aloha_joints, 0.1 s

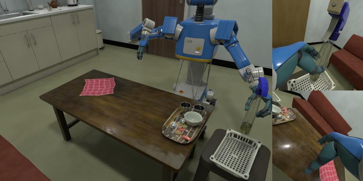R joints 34 72 -5 134 68 -98 52, 468 -264 293, 0 0 -100, 100 0 0, 96, tips 15 -12 123, 21 106 124, 4 106 125. L joints 32 41 4 83 19 -55 89, 758 453 237, 77 -36 -53, -42 -91 0, 33, tips 15 -21 124, 21 -69 125, 4 -70 125. Torso joints 303. Base. Camera 1584 344 768, -73 -45 -52, -50 86 -4
[0.555, 0.714, 0.074, 1.442, 0.333, -0.963, 1.555, 0.35, 0.015, -0.021, 0.124, 0.021, -0.069, 0.125, 0.004, -0.070, 0.125, 0.587, 1.265, -0.085, 2.346, 1.192, -1.709, 0.915, 1.00, 0.015, -0.012, 0.123, 0.021, 0.106, 0.124, 0.004, 0.106, 0.125, 0.303, 0.000, 0.000, 0.000]

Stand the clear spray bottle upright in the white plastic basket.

[0.567, 0.670, 0.052, 1.364, 0.290, -0.889, 1.557, 0.19, 0.017, -0.038, 0.120, 0.020, -0.058, 0.122, 0.004, -0.065, 0.124, 0.586, 1.265, -0.085, 2.346, 1.192, -1.709, 0.915, 1.00, 0.015, -0.012, 0.123, 0.021, 0.106, 0.124, 0.004, 0.106, 0.125, 0.303, 0.000, 0.000, 0.000]
